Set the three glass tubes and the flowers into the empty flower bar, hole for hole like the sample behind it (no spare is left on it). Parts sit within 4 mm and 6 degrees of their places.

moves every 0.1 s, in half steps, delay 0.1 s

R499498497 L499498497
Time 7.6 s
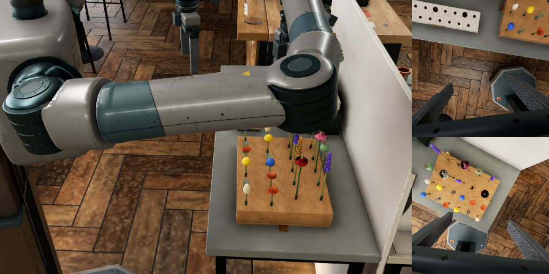C536 R548647482500600500523500403128e534589398 L486666578500600500524500403128e424557621

B499503498
B496511492
R496498498 B492522483
B488533475
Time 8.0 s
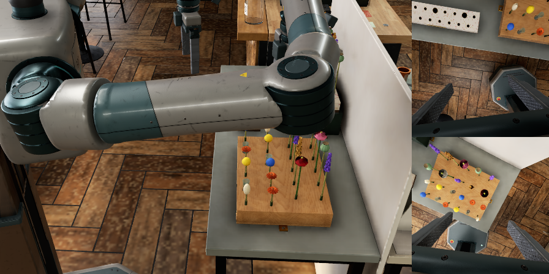C536 R547648481500600500522500402128e532589399 L486666578500600500522500402128e425557622

B485542468
B483550462
B481556458
B480561454
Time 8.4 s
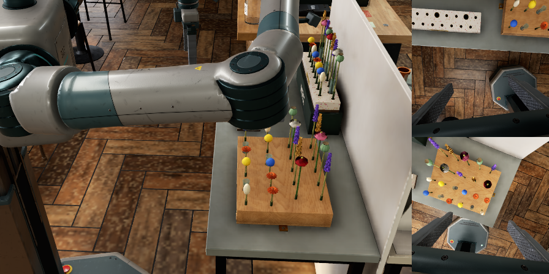C536 R536647484500600500512500401128e516589402 L486666586500600500512500401128e429557634

B479563452
B479564451
B479562453
B481558456
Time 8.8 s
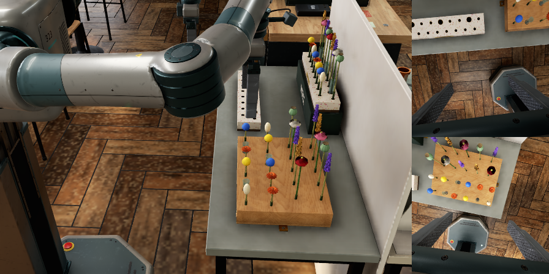C536 R523647489500600500497500400128e491589410 L488666598500600500498500400128e438557653

B482552460
B484545465
B487537472
B491527479
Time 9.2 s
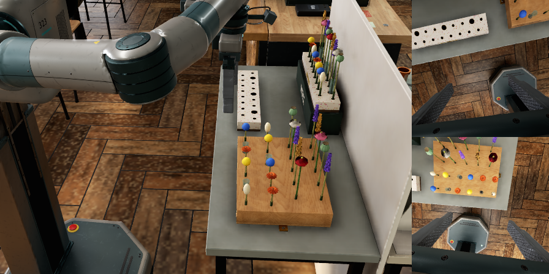C536 R513647494500600500486500401128e471589420 L491666606500600500487500401128e448557667

B494516487
hold
hold
hold
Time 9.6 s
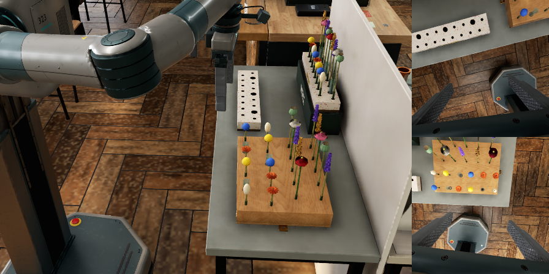C536 R510647495500600500483500401128e464590424 L491666608500600500483500401128e453557671

hold
hold
R496498503
hold
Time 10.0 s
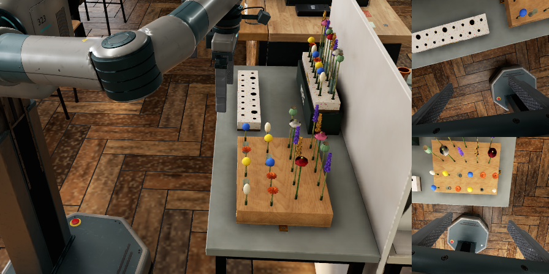C536 R510647495500600500483500401128e465589424 L491666608500600500483500401128e452557671

L498496499
L498494504501498498500
L501494512
L502492519502496496500
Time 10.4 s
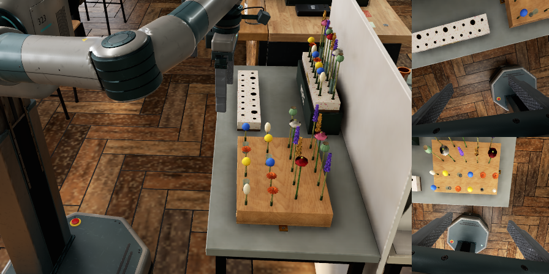C536 R510648495500600500483500401128e465589424 L492665608500600500484500401128e452557672

L503492526503494495500
L503490530503492495500
L503488535503490495500
L503486539502490492500e467500522
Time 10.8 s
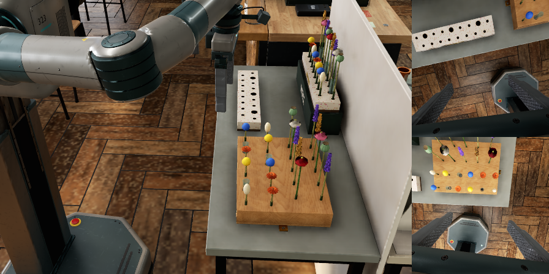C536 R510648495500600500483500401128e465589424 L492665613502600501487501401128e449558674

L502486546502488492500
L502486550503488490500
L501488552503486490500
L499490555503486490500
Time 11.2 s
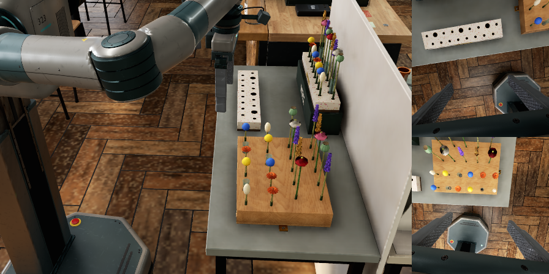C536 R510648495500600500483500401128e465589424 L493663620507600502493502400128e442559679

L499492555503486490500
L497492556503486490500e452524534
L498494555501484489500e452528534
L497498552500484491500e451534536
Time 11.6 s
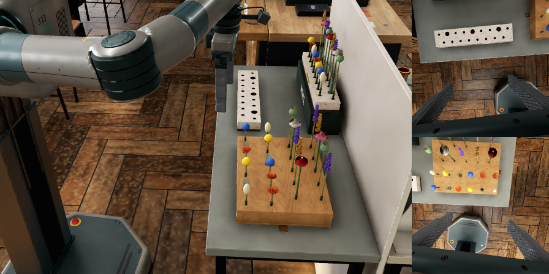C536 R510648495500600500483500401128e465589424 L493662628511599503500503400128e434563686

L496502549498484490500e450542538
L495506547498484490500e453550537
L495508542498484490500e456554536
L496512536498486490500e461562534
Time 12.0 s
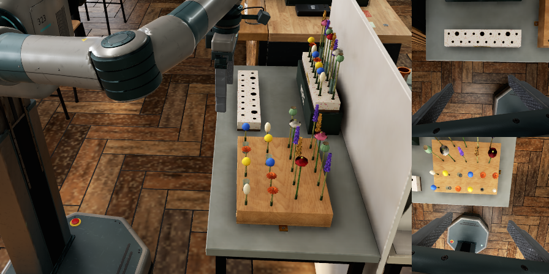C536 R510648495500600500483500401128e465590424 L493662637517598503510501401128e425570692

L497516528496486489500e468568529
L499518520495488491500e473574527
L501520512495490491500e479580525
L504522504495492491500e488584521
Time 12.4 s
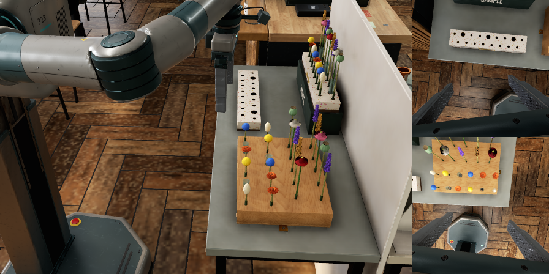C536 R510648495500600500483500401128e465590423 L493665642522597502518498402128e418581698

L509524495494492490500e497588514
L513524487494494490500e503592513
L518524478494496490500e514598507
L522522469495498488500e525600503
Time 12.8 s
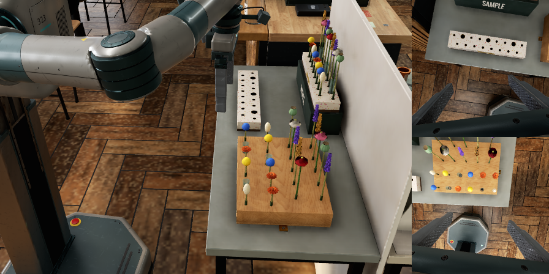C536 R510648495500600500483500401128e465590423 L495669641527596499522493403128e416593700

L527518458495500488500e533600496
Re501500503 L531516451496502489500e542594492
L535510443497504487500
L540504437497504487500
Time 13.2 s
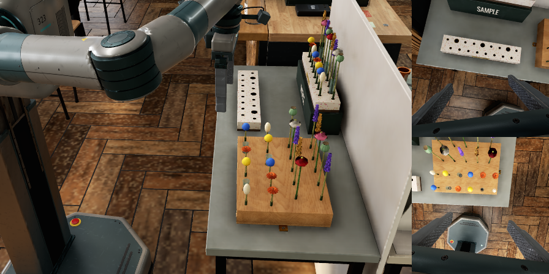C536 R510648495500600500483500401128e464589423 L500673635532595497521489403128e420607701

L543500430498506486500e565572476
L544494428498508486500e568562471
L543488425499508484500e569548469
L542482423501510485500e576542464
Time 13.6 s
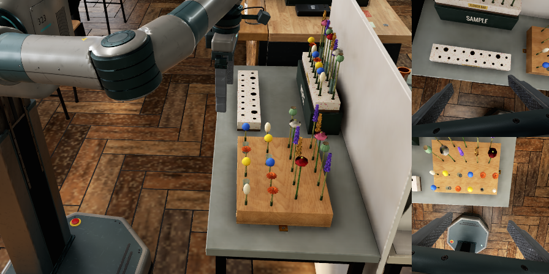C536 R510648495500600500483500401128e464589424 L507673625539592494517487402128e429619697

L542476423502510483500e578534460
L542470423503510484500e581524457
L542466423504510482500e579516457
L540462424504510482500e578508454
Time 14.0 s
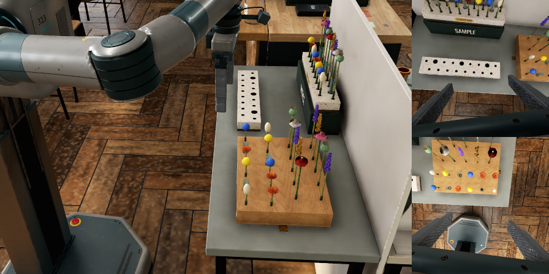C536 R510648495500600500483500401128e464589424 L514670613546588493511487402128e441625691

L537458425504510482500e576502455
L535456428504510482500e572496453
L532454431507510481500e569492454
L530452435507510481500e567484455
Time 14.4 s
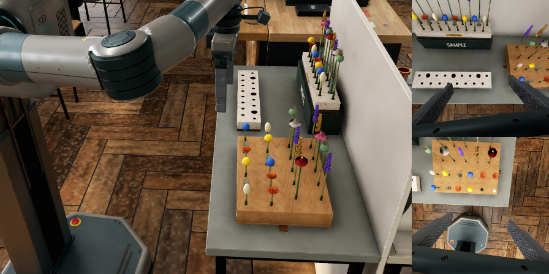C536 R510648495500600500483500401128e464589424 L521664601554584492504488401128e453626684

L526452437507510481500e561480457
L524452443506508483500e557478457
L521452448508508484500e553472459
L518454451508508484500e548472461
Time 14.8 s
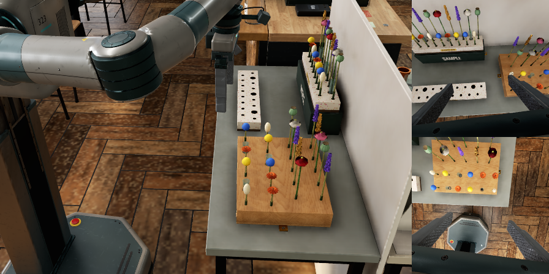C536 R510648495500600500483500401128e464589424 L525657593561579493499492400128e463623678

L516456454507508486500e543474463
L513458460505506485500e536476468
L509462464504504487500e531476473
L509466469504504488500e528478471
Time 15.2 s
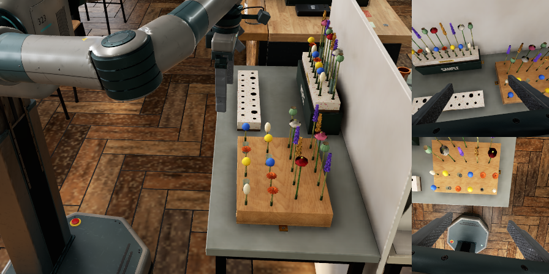C536 R510648495500600500483500401128e464589424 L528650585568573493494496400128e470618672

L507470472504504491500e524480478
L504476478504504493500e519482480
L502480483504502493500
L500486487
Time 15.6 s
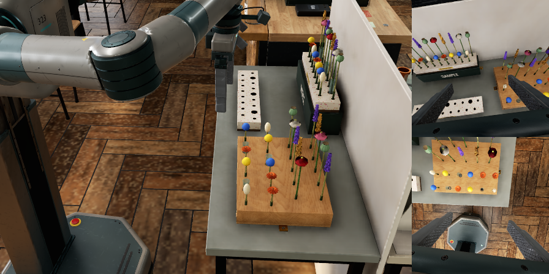C536 R510648495500600500483500401128e465589424 L530646581571570493492499400128e474615668

L499490493
hold
hold
hold
hold
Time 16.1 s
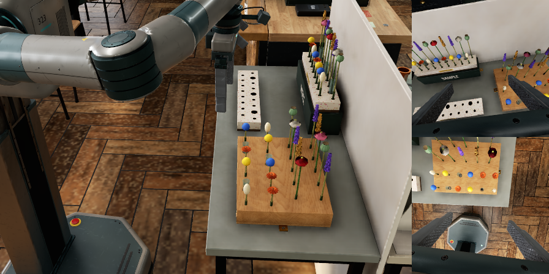C536 R510648495500600500483500401128e464589424 L530644580572569494492500400128e475614667

hold
L497496496
L496496496
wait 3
L496496498
R498500499 L496500498
R498510499e503516504 L496508498e501512498
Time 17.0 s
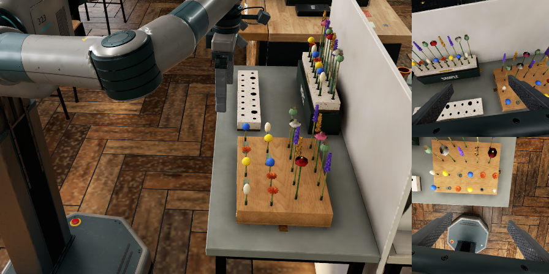C536 R510648495500600500483500401128e464589424 L530644579572569494492500400128e475613666

R496524498e503530504 L496524498e501526498
R496538498e501546503 L498538499e500540500
R498552499e501556503 L498552499e500554500
R498564499e502566501 L498564499e500564500
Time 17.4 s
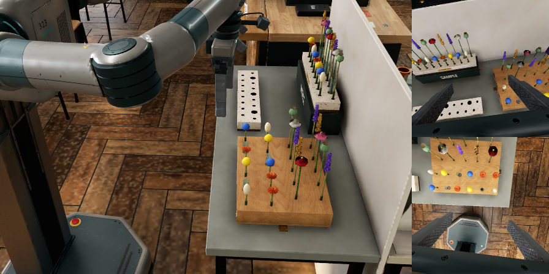C536 R510652495500600500483500401128e465593424 L529648579572569494492500400128e475616666

R498566499e502568501 L496566498e500568500
R496566498e502568501 L496566498e500566500
R496562498e502564501 L496560498e501564498
R496556498e502560501 L498554499e501558498
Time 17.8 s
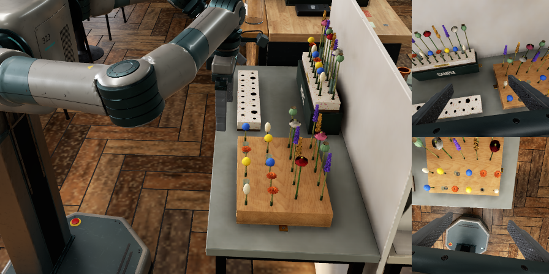C536 R510663495500600500483500401128e465603423 L529659579572569494492500400128e475626667

R496550498e501556503 L498550499e501554498
R498550499e501556503 L498550499e501556498
R498556499e501560503 L498556499e501560498
R498560499e503564504 L498560499e501564498
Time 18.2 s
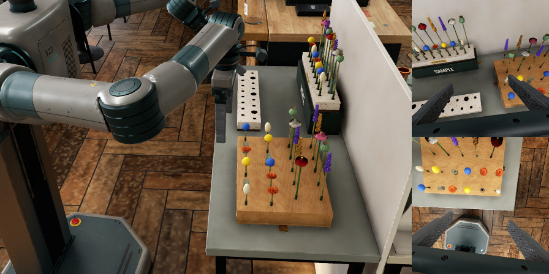C536 R510671495500600500483500401128e465612423 L529668579572569494492500400128e475635667

R498560499e501564503 L498558499e501562498
R496558498e501562503 L496556498e501562498
R496558498e501562503 L496556498e501562498
R496560498e502564501 L496558498e501564498
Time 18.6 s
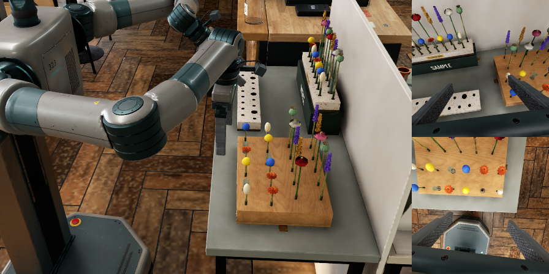C536 R510681495500600500483500401128e465621423 L530678579572569494492500400128e475645667

R498552499e501558503 L496552498e501558498
R498546499e503556504 L498546499e501554498
R498536499e501548503 L498536499e503544499
R498524499 L498524499e502534501
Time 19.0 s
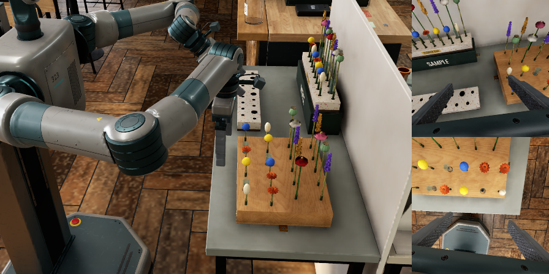C536 R510690495500600500483500401128e465630423 L529686579572569494492500400128e475654667

Le502516496
Re501508503 Le501508498
hold
R496502500
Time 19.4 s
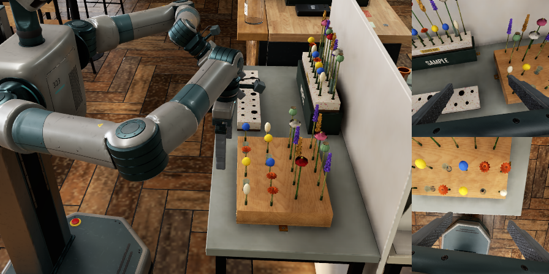C536 R510692495500600500483500401128e465634424 L530688579572569494492500400128e475658666

hold
hold
hold
R478500478 L495510473500500500460
R458500455 L489524446501500503460
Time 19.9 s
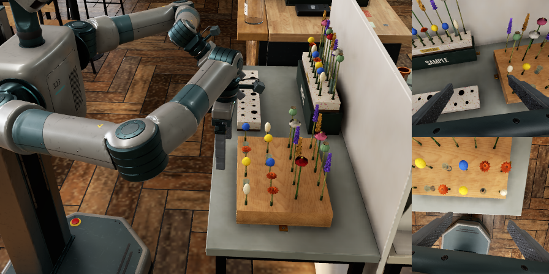C536 R510692495500600500483500401128e465634424 L529689579572569494492500400128e475658666

R437498429 L476538404501500507460
R423498413 L463546371502500510460e586526366
R411498400 L453554347503500513460e593518338
R401500393 L451560342503498513480e587490333
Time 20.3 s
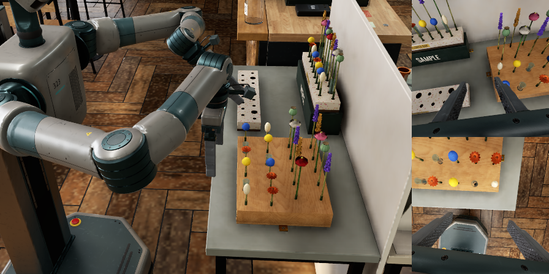C536 R503692486500600500483500401128e458635414 L527694568570571494492500400051e484661654

R392500384 L462570354501498512500e568480339
R386498379 L480574374500498509500e548496366
R383498376 L499572411e527518409
R382498373 L515560447
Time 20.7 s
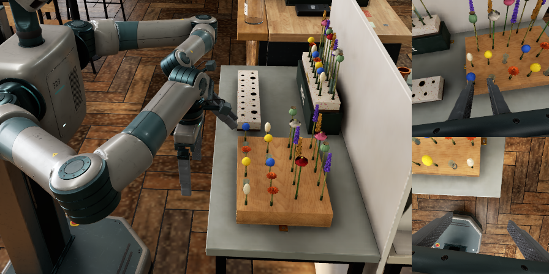C536 R487692468501600500483500401128e442636397 L521705544566575496493500400031e496660629

R382498373 L515538478
R381498375 L510518494
R386498379e338520431 L503506499500502500500
R388498383
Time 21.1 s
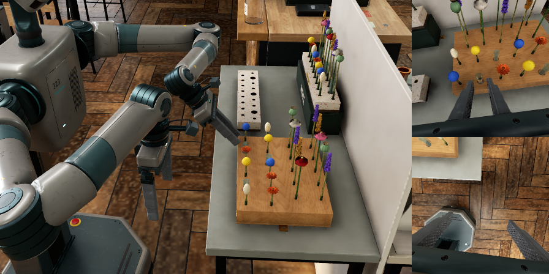C536 R468692448501600501483501401128e418640381 L523712537565576496493500400031e498663623

R397500392
R406498400
R416498412
R429498427
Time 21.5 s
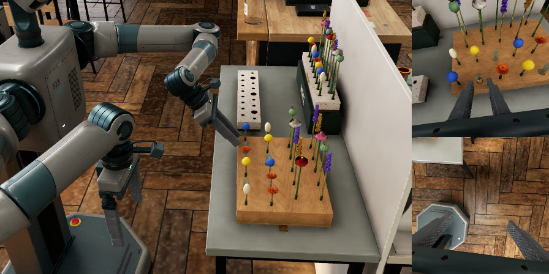C536 R452692430501600501483501401128e391644373 L523713537565576495492500400031e498663623

R451498451
hold
hold
hold
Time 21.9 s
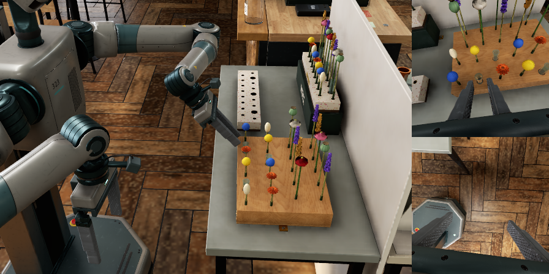C536 R443692420500600501483501401128e377647371 L523713537565576495492500400031e497663623

hold
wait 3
L498498504
R496496503 L500498504
hold
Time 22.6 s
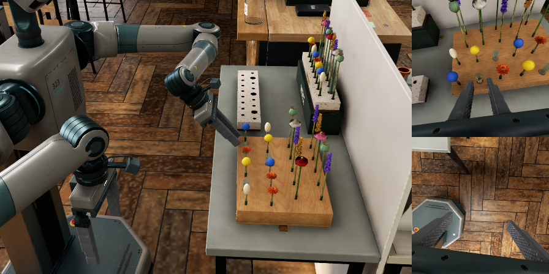C536 R442692420500600500483500401128e377647371 L523713537565576495492500400031e498663623

hold
L498498504
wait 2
L512516504
L525534503
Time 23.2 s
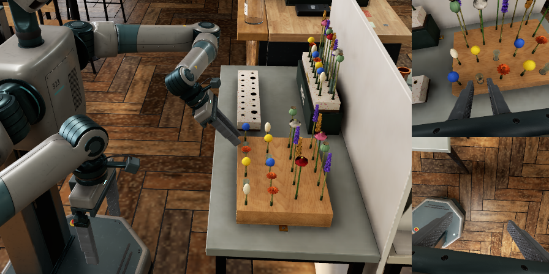C536 R442692420500600500483500401128e376647371 L523713537565576495492500400031e497663623

L534546503
L532544502
L524530501
L513516500
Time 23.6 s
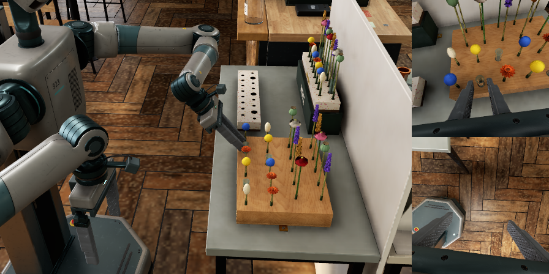C536 R442692420500600500483500401128e376647371 L528719537564576495492500400031e497667624

hold
hold
L499500502
L499500502500500500486
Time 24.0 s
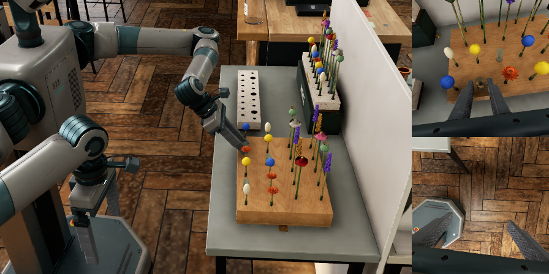C536 R442692420500600500483500401128e376647371 L530721537564576495492500400031e496668625

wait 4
L499498502500500500497
hold
hold
L499474502e503482499
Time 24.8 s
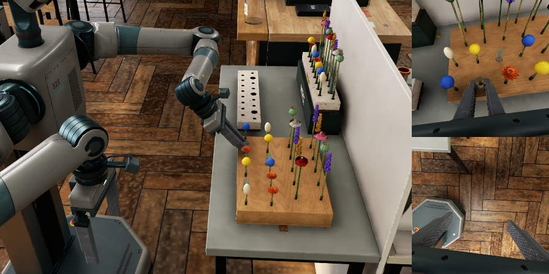C536 R442692420500600500483500401128e376647371 L530721537564576495492501400020e496668625

L499444502e505462498
L498400504e507436499
L496370507e506422501
L499352524e502408519
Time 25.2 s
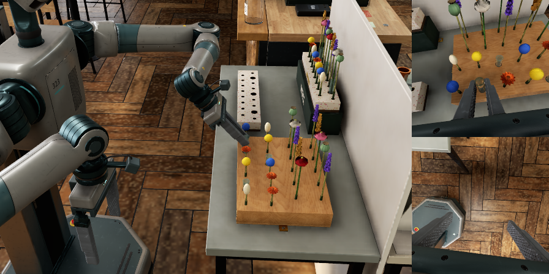C536 R442692420500600500483500401128e376646371 L530712537564576495492501400020e497664624

L503352548
L507372586
L511398619
L513430645
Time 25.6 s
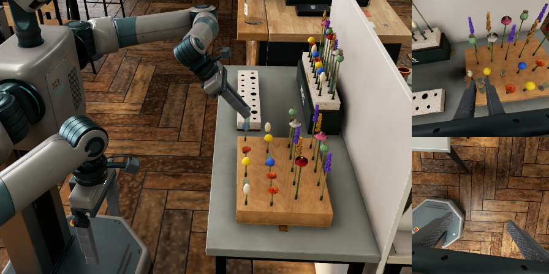C536 R442692420500600500483500401128e376646371 L531690545564576495492501400020e496650630

L515454659e422484653
L518476667e408496655
L518488672e396506652
L518500672e388512641
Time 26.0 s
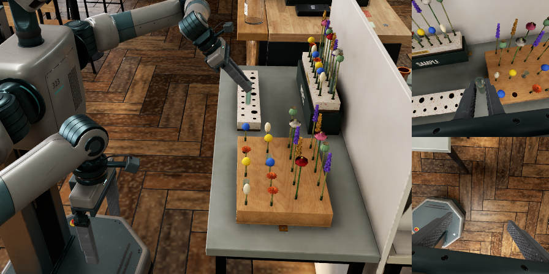C536 R442692420500600500483500401128e376646371 L534683570564576495492500400020e485646653

L518506672
L520512673
L521516671
L521520671
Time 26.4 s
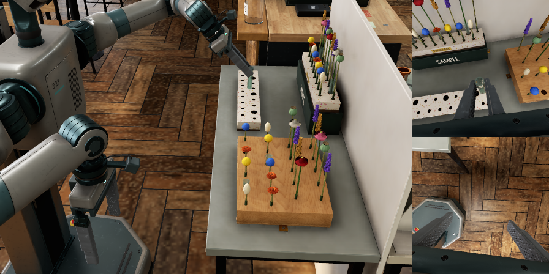C536 R442692420500600500483500401128e376647371 L537684597564577495492500400020e466648676

L523522670
L523526667
L523530667
L523534667
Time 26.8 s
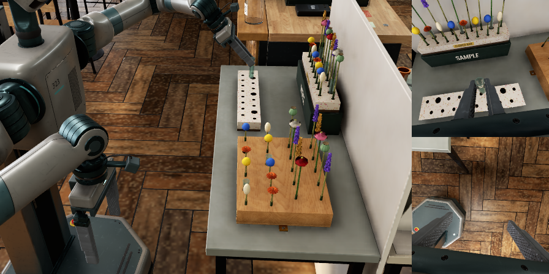C536 R442692420500600500483500401128e376647371 L541688624564577495492500400020e447652690

L523538667
L522546663
L522554655
L517562633
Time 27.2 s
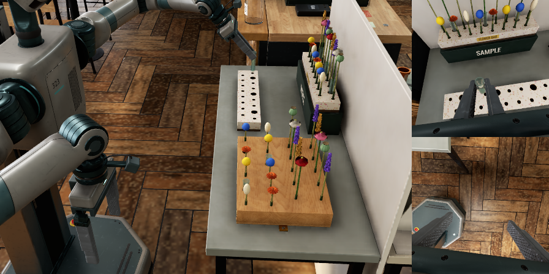C536 R442692420500600500483500401128e376647371 L545695650564577495492500400020e432653697

L512568606501498498500
L508566566
L503560535
L500538513
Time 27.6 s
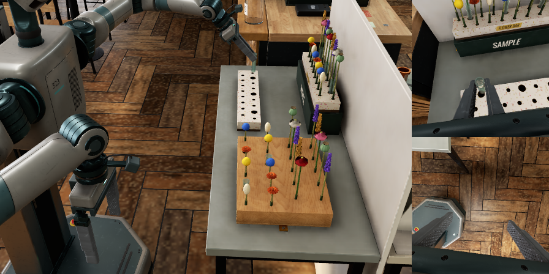C536 R442692420500600500483500401128e377647371 L548706666564576495492500400020e425653699

L498520504
hold
hold
hold
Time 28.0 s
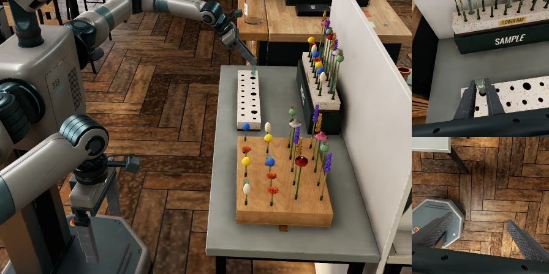C536 R442692420500600500483500401128e377647371 L548710667565576496493500400020e425654699

hold
hold
hold
L499496497
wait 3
L497506501
L495516502
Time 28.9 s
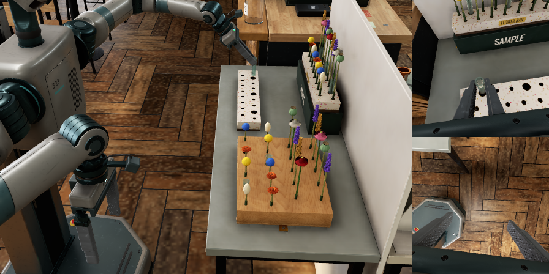C536 R442692420500600500483500401128e377647371 L548709666565576496493500400020e425654699

L495528502
L496538503
L497542501
L497544501
